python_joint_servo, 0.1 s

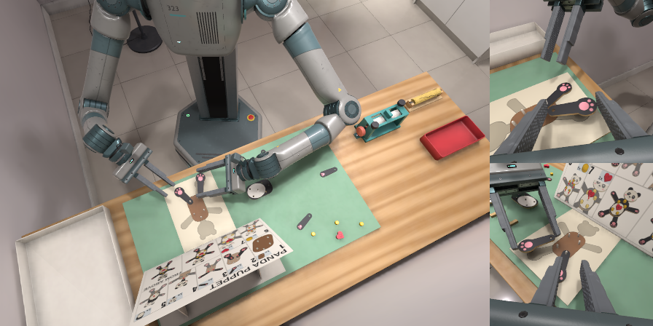R joints 29 27 -23 117 -120 81 -16, 607 -82 91, 36 67 -65, 88 -47 0, 31. L joints 48 42 -62 106 -83 45 -44, 571 24 61, 9 -86 -50, -100 -10 0, 83. Torso joints 680. Base. Camera 893 181 1005, -39 0 -92, -4 100 1
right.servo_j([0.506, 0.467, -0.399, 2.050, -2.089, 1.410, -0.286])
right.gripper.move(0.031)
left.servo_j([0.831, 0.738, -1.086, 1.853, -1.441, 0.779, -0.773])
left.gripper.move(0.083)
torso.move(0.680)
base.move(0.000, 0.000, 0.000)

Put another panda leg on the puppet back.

right.servo_j([0.505, 0.468, -0.398, 2.051, -2.087, 1.410, -0.287])
left.servo_j([0.872, 0.677, -1.095, 1.755, -1.386, 0.867, -0.859])
left.gripper.move(0.073)
